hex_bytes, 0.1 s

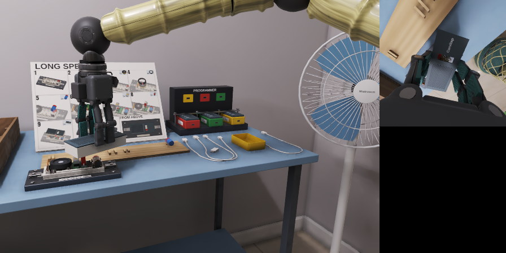R -226 198 693, -1 100 0, 76 1 -64, 57. Camera 302, 0 24 97, 100 -2 0

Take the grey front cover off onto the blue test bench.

89D87B80A7F5803652944
